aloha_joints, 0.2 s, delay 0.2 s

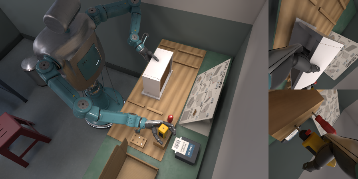R joints 81 22 -104 48 -49 -31 55, 800 -247 183, 87 -49 0, 49 87 0, 70, tips 15 4 124, 21 89 125, 4 90 125. L joints 90 58 -104 127 10 -50 -100, 558 180 227, 92 -37 15, -16 0 99, 9, tips 15 -30 127, 21 -54 123, 1 -53 121. Torso joints 306. Base. Camera 866 -537 1172, -32 42 -85, 89 45 -11
[1.565, 1.019, -1.812, 2.223, 0.177, -0.880, -1.746, 0.10, 0.015, -0.030, 0.127, 0.021, -0.054, 0.123, 0.001, -0.053, 0.121, 1.410, 0.390, -1.816, 0.830, -0.851, -0.548, 0.962, 0.73, 0.015, 0.004, 0.124, 0.021, 0.089, 0.125, 0.004, 0.090, 0.125, 0.306, 0.000, 0.000, 0.000]

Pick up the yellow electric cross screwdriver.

[1.564, 1.020, -1.811, 2.224, 0.175, -0.880, -1.744, 0.00, 0.015, -0.051, 0.121, 0.020, -0.041, 0.117, 0.004, -0.043, 0.114, 1.409, 0.391, -1.816, 0.831, -0.851, -0.548, 0.962, 0.04, 0.021, 0.053, 0.116, 0.022, 0.058, 0.121, 0.004, 0.060, 0.119, 0.306, 0.000, 0.000, 0.000]
